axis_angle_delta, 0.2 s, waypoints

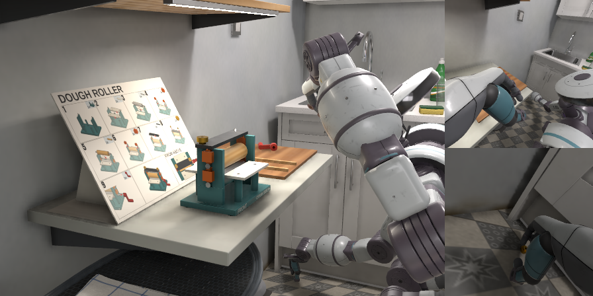R 765 -634 27, 2 -2 -100, 50 -86 3, 22, tips 24 29 134, 25 88 135, 9 54 93. L 384 299 1053, -34 -55 -76, -85 53 0, 24, tips 22 -36 153, 30 -80 155, 6 -80 155. Base. Camera 106 1547 1249, 43 -87 -23, -90 -44 0

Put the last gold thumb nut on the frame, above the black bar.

right position: -0.1 -2.1 -0.8; rotation: -0.28 -0.87 0.41 0.1; thumb: 0.0 0.0 -0.1; index: 0.0 0.0 0.0; middle: 0.0 0.0 0.0
left position: 0.0 0.0 0.0; gripper: 2.4; thumb: 0.0 0.0 0.0; index: 0.0 0.0 0.0; middle: 0.0 0.0 0.0
base: 0.0 0.0 0.0
